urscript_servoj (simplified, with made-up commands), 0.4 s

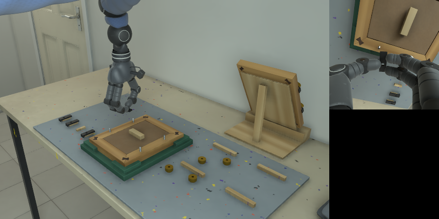R joints 102 24 -115 101 -68 7 -28, 757 -61 105, 0 1 -100, -97 -24 0, 9, tips 0 -18 159, 15 13 160, -15 13 161. Torso joints 719. Base. Camera 154 -921 614, 61 66 -44, 73 -68 -1
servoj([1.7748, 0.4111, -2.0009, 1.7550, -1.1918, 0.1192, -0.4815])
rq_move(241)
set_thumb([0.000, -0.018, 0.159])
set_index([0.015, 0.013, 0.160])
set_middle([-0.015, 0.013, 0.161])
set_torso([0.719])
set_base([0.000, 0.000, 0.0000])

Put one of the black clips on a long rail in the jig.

servoj([1.7283, 0.4316, -1.9972, 1.7053, -1.1964, 0.0808, -0.3091])
rq_move(255)
set_thumb([0.000, -0.013, 0.156])
set_index([0.015, 0.010, 0.159])
set_middle([-0.015, 0.007, 0.158])
set_base([0.000, 0.000, 0.0001])
